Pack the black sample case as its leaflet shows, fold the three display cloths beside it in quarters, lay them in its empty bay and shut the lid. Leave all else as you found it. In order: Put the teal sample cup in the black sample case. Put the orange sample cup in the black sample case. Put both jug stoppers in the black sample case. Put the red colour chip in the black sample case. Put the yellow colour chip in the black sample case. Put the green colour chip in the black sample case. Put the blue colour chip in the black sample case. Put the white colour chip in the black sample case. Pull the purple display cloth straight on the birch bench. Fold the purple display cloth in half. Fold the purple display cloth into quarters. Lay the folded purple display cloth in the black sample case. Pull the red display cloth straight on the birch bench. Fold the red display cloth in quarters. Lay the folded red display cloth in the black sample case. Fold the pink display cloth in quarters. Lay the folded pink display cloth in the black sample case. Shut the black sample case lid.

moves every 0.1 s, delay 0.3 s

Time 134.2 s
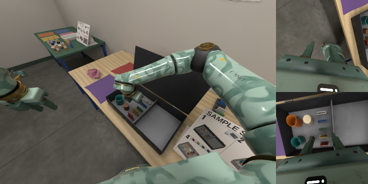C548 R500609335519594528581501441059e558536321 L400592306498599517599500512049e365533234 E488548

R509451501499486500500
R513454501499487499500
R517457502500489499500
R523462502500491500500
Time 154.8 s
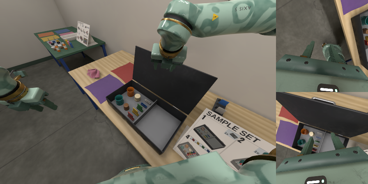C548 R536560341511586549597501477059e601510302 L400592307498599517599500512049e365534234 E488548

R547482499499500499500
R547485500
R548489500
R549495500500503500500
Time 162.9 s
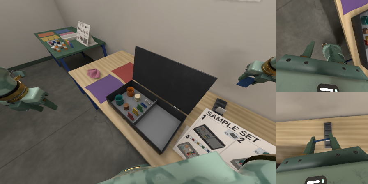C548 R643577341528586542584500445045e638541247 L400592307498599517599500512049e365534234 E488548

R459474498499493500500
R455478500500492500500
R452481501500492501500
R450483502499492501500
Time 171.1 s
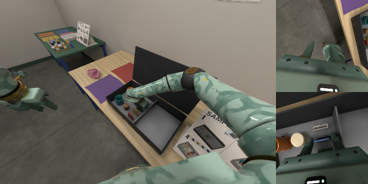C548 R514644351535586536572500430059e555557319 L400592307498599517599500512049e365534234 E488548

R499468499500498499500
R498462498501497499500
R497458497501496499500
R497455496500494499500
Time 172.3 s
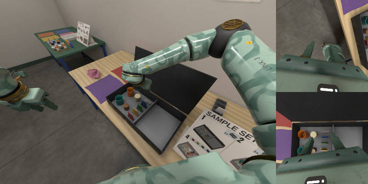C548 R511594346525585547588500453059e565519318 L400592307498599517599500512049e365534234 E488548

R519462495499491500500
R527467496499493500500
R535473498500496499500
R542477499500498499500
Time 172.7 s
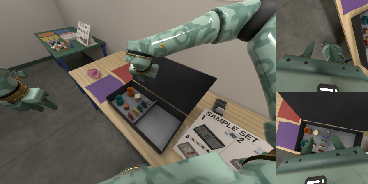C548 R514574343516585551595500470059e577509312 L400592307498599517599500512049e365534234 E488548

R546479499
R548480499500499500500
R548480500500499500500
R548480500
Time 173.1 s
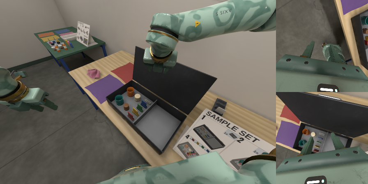C548 R530563342513585552597500476059e596505303 L400592307498599517599500512049e365534234 E488548

R548481500499500499500
R549482499
R550487499
R550491500500502500500
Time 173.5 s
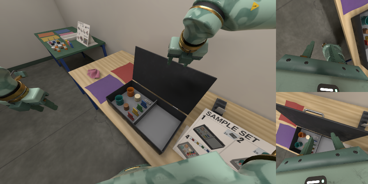C548 R550554341511585552598500478059e614509290 L400592307498599517599500512049e365534234 E488548

R550497500500504500500
R550502500500505499500
R550509500500506499500
R551513501500507499500
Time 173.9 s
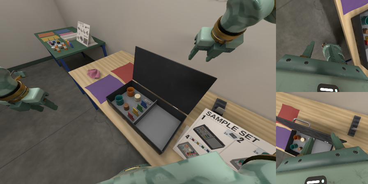C548 R571549341511585552597501477059e627519277 L399592307498599517599500512049e365534234 E488548

R551515500500507499500
R551516500500508499500
R551517500500508499500
R551517500500508499500
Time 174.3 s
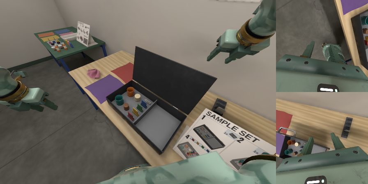C548 R592553341515585551595501470059e634533267 L400592307498599517599500512049e365534234 E488548

R552517499499508499500
R551517499499508499500
R548520499500508499500
R544524498500508499500e502511481
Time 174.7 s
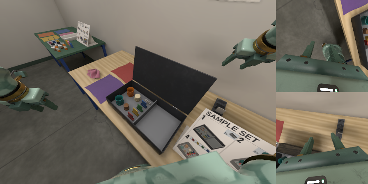C548 R613560341521585549592501460059e636546258 L400592307498599517599500512049e365534234 E488548

R537529497500508499500e501509483
R531534496500508499500e501507483
R524539495500507499500e501503483
R517544494500507500500e501501484
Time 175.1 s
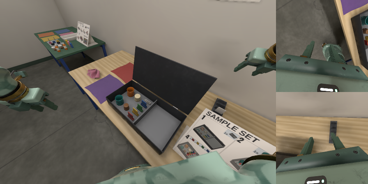C548 R632569340526585546587500451059e637551251 L400592307498599517599500512049e365534234 E488548

R513548493501508500500e501498486
R511551492500508500500e501496490
R509550492500507499500e501493496
R508549493500506499500e501490502
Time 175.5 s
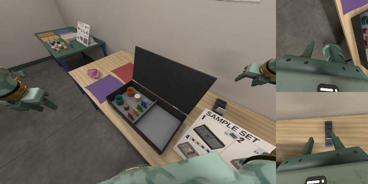C548 R641587339531585543581500442059e637552244 L400592307498599517599500512049e365534234 E488548

R507548494500505500500e502486507
R506545494500504500500e501486512
R504540495500503500500e500490515
R502533497501502500500e500491516
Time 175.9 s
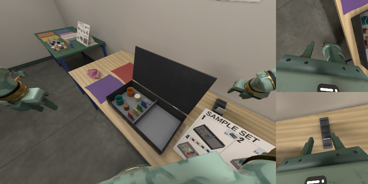C548 R645608336535585540575500434059e638548245 L399592307498599517599500512049e365534234 E488548

R502527497
R501520499500501500500
R500512500
R500508499
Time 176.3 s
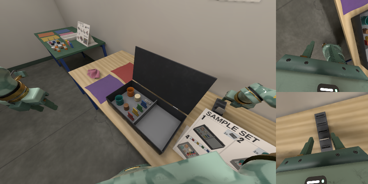C548 R647625334537585538572500431059e638544251 L400592307498599517599500512049e365534234 E488548

hold
hold
hold
R500503500
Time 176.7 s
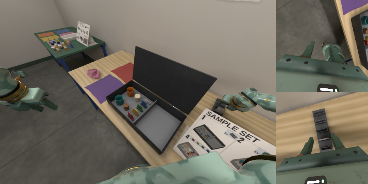C548 R647630334537585538571500430059e637544254 L400592307498599517599500512049e365534234 E488548

R500506500
R501511500
R501514500
R501517500500499501500
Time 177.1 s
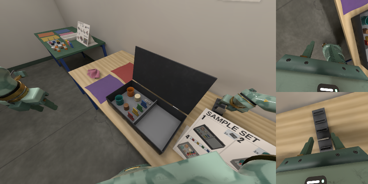C548 R647631334537585538572500430059e637544255 L400592307498599517599500512049e365534234 E488548

R501517500
R501515499
R500513499
R499511499
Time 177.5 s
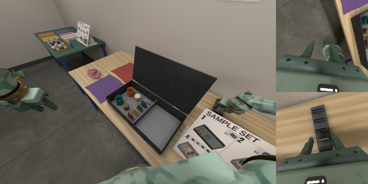C548 R647638335536585538572500431059e636544259 L400592307498599517599500512049e365534234 E488548

R499509500
R500507500
R500504500
hold
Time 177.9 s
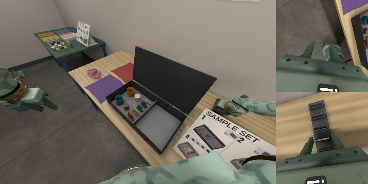C548 R647643334536585538572501431059e635545263 L400592307498599517599500512049e365534234 E488548

R500500499
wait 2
R500500500500500500494
hold
R500499500500500500494
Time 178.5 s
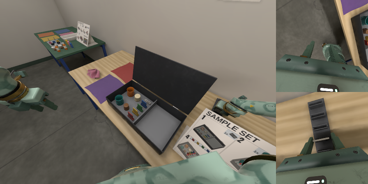C548 R647645334536585538572501431059e635545264 L400592307498599517599500512049e365534234 E488548

hold
R500499499500500500494
hold
R501500500
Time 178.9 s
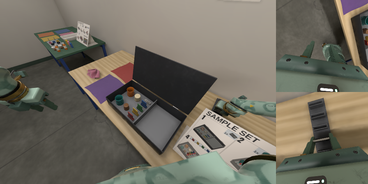C548 R647644335536585538572501431047e635545264 L400592307498599517599500512049e365534234 E488548

hold
R500500500500500500494
hold
hold
hold
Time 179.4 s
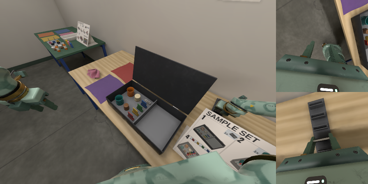C548 R647644335536585538572501431045e635545264 L400592307498599517599500512049e365534234 E488548

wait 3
R500499500
R499497500
R499493500
R500488499
R500482499
R499477500
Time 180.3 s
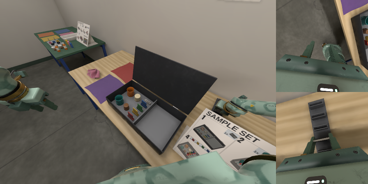C548 R647643335536585538572501431045e635545263 L400592307498599517599500512049e365534234 E488548

R499471500e505495483
R498465500e505494482
R497460500500499500500e504494480
R496456501500498500500
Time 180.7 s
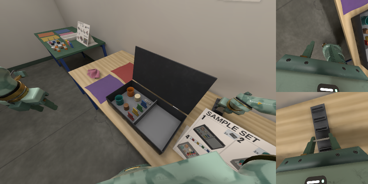C548 R647634335536585538572501431045e637544256 L400592307498599517599500512049e365534234 E488548

R495453503500497500500
R493452504499496500500
R492451505499495500500
R491451505500494500500
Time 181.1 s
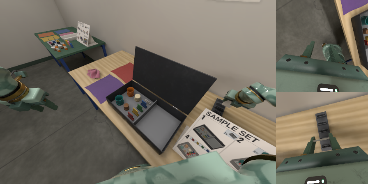C548 R645615335535585540574501433045e638541247 L399592307498599517599500512049e365534234 E488548

R491450505500494500500
R491450505500494500500
R490450505500494500500
R489451505500494500500e500500504
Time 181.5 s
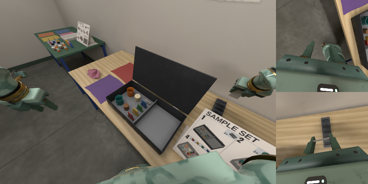C548 R642594337532585542580500439045e638539243 L400592307498599517599500512049e365534234 E488548

R484455505500494500500
R479460505500494500500
R472466505500493500500
R466471504500493500500
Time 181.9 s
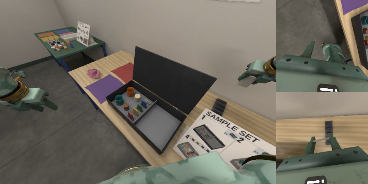C548 R636573338528585545585500447045e638538245 L400592307498599517599500512049e365534234 E488548

R460476503500493500500
R454481502500493500500
R451483502500493500500
R450484502500492500500
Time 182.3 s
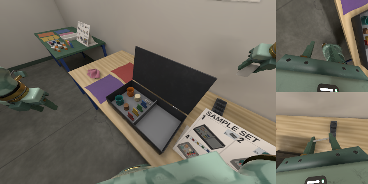C548 R622560340524585548590500456045e638537252 L400592307498599517599500512049e365534234 E488548

R450485502499492501500
R450485502499493501500
R450484502500493500500e486495538 Le499500500
R451485502500492500500e483492537
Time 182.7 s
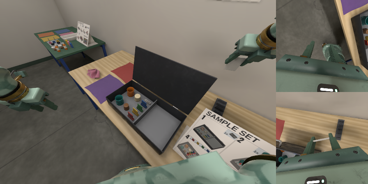C548 R601553340518585550594499467045e635536265 L400592307498599517599500512049e365534234 E488548

R451488501500493500500e481491536 Le499499500
R451493501500494500500e479489534 Le499500500
R451498501500496500500e478485530
R452503500500497501500e476482527
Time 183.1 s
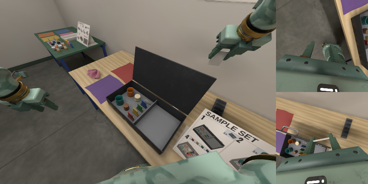C548 R580548342513585551597499477045e628534281 L399593307498599517599500512049e365534234 E488548

R453509499e475485526
R453514500e473487526
R453518500500500500500e469488527
R453520500500501500500e467491527
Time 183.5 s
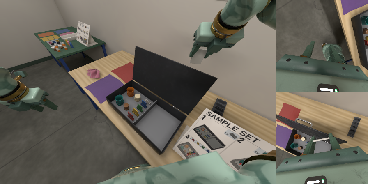C548 R559548342511585552598499481045e618527294 L400592307498599517599500512049e365534234 E488548

R454520500500501501500e465493525
R454520500e461493523
R454521500500501501500e458495522
R455521500e458496519
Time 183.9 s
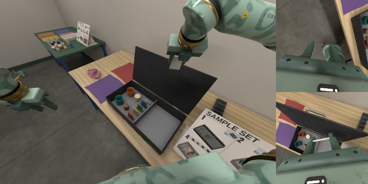C548 R539556342512585551598499480045e603522305 L400592307498599517599500512049e365534234 E488548

R459523501501502501500e460499516
R466527503501504501500e462502513
R475531506500506501500e469505510
R483535507500508501500e475508508
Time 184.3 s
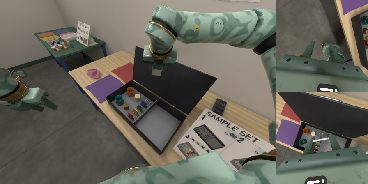C548 R520566342513585551597499477045e585520314 L400592307498599517599500512049e365534234 E488548

R493541510500510501500e480511506
R501544512500512500500e484516506
R506546513500514500500e486520506
R508548513500514501500e488522505
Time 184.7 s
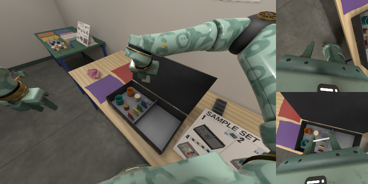C548 R512581346519585549594499465045e572522318 L400592307498599517599500512049e365534234 E488548

R510547513500513501500e489521504
R511545512501513501500e489520503
R511545511501512500500
R510542511500510500500
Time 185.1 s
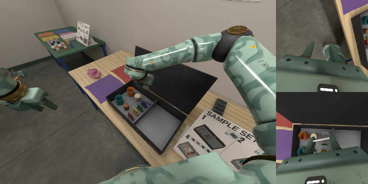C548 R515601352529585544585499447045e567531320 L400592307498599517599500512049e365534234 E488548

R510540510500507501500
R510537508500506501500
R509533506500504500500
R506529505500503500500
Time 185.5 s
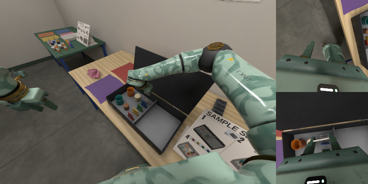C548 R519619357535585540576499435045e563542321 L400592307498599517599500512049e365534234 E488548

R504523503
R503516501500501501500
R502510500
R501506500
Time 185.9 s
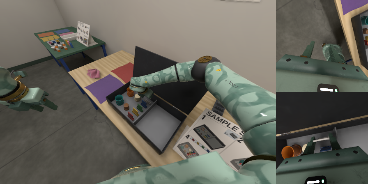C548 R522632359537585537572499431045e562551320 L400592307498599517599500512049e365534234 E488548

R500503500
hold
hold
hold
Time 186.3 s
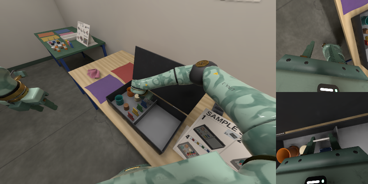C548 R522635359537585537572499430045e562554319 L400592307498599517599500512049e365534234 E488548

R500499500
hold
R500501500
R500503499e497498500
R500504499e493498501
R500504500e494499501
R500505500
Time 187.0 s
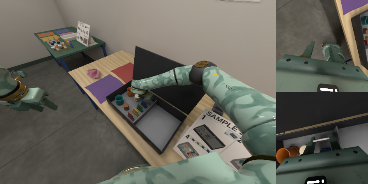C548 R522636359537585537572499430045e561554319 L400592307498599517599500512049e365534234 E488548

R500505499
R500505499
R500505500
R500505500
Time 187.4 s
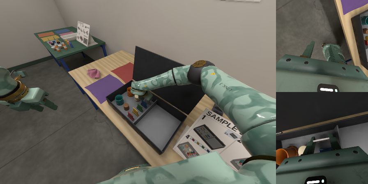C548 R522638359537585537572499430045e560554319 L400592307498599517599500512049e365534234 E488548

R500505499
R500505499
R500505500
R500504500
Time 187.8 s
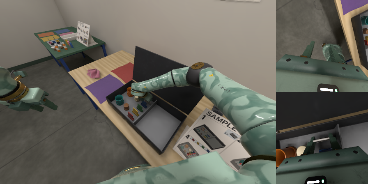C548 R522641359537585537572499430045e559555319 L400592307498599517599500512049e365534234 E488548

R500504500
R500505499
R500505499
R501505500
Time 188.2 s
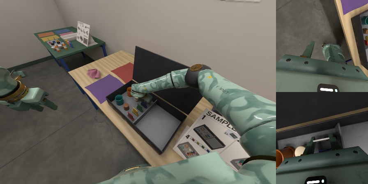C548 R522643359537585537572499430045e559557319 L400592307498599517599500512049e365534234 E488548

R501505500
R500504500
R500499500
hold
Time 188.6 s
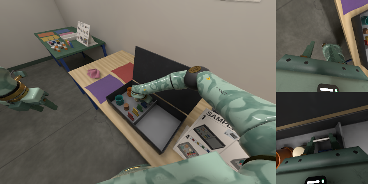C548 R522645359537585537572499430045e558559318 L400592307498599517599500512049e365534234 E488548

R500500500
hold
hold
hold
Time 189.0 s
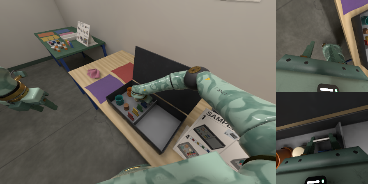C548 R522645359537585537572499430045e558559318 L400592307498599517599500512049e365534234 E488548

R500500499500500500514
hold
hold
hold
hold
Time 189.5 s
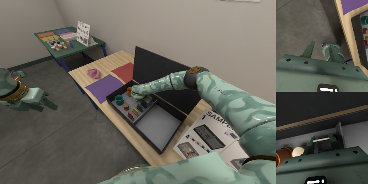C548 R522645359537585537572499430059e558559318 L400592307498599517599500512049e365534234 E488548

hold
R500496500
R501493501
R501490501
R500487500
R499481499 L501499499500499500500
